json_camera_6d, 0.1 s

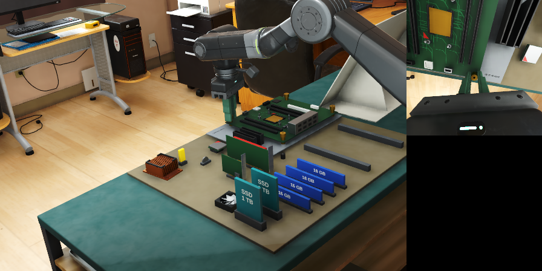R 79 -57 1552, 10 90 43, -51 41 -75, 15. Base. Camera 670, -10 -90 -43
{"arm": {"position": [0.079, -0.057, 1.552], "rotation": [0.855, 0.142, -0.500, -0.510, 0.414, -0.754], "gripper": 0.015}, "base": [0.000, 0.000, 0.000]}

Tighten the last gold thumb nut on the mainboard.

{"arm": {"position": [0.078, -0.057, 1.552], "rotation": [0.860, 0.136, -0.491, -0.500, 0.416, -0.760], "gripper": 0.030}, "base": [0.000, 0.000, 0.000]}
